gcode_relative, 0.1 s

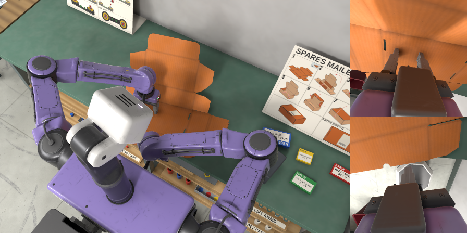R 290 67 24, 25 7 -97, 25 -97 0, 0. L 445 224 15, 0 0 -100, 25 -97 0, 50. Base. Camera -56 -247 1131, 41 28 -87, 52 -85 -3

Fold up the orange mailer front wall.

T2 G91 G1 X0.0 Y0.0 Z0.0 A0.0 B0.0 C0.0 S50.0
